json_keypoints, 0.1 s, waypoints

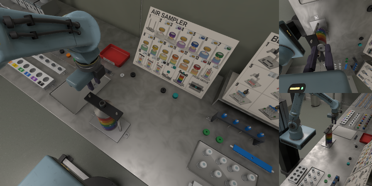R 462 151 239, 1 0 -100, 100 1 1, 21. Base. Camera 285 -125 664, 45 26 -86, 55 -83 4
{"arm": {"points": [460.6, 150.7, 359.2, 441.5, 150.3, 239.0, 482.4, 150.7, 239.4]}, "base": [0.0, 0.0, 0.000]}

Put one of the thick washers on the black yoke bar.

{"arm": {"points": [433.2, 154.0, 368.1, 415.3, 154.4, 248.1, 451.4, 154.5, 248.1]}}
